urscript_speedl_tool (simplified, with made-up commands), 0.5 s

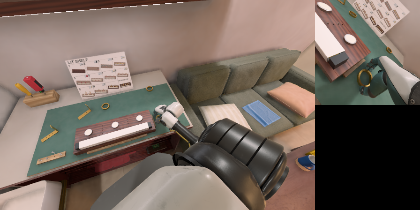R 17 683 414, 0 100 0, -62 0 78, 51, tips 15 12 124, 24 79 125, 6 78 125, -10 40 63, -21 39 57. Base. Head -38 52. Camera 711, 0 79 61, 100 0 0

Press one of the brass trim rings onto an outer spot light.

speedl(in_tool([-0.001, -0.003, -0.082, 0.00, 0.00, 0.00]), a=5)
rq_move(159)
set_thumb([0.000, 0.000, 0.000])
set_index([0.000, -0.003, -0.001])
set_middle([0.000, -0.005, 0.000])
set_ring([0.000, 0.000, -0.008])
set_little([-0.001, 0.002, -0.006])
set_base([0.000, 0.000, 0.000])
set_head([0.00, 0.00])
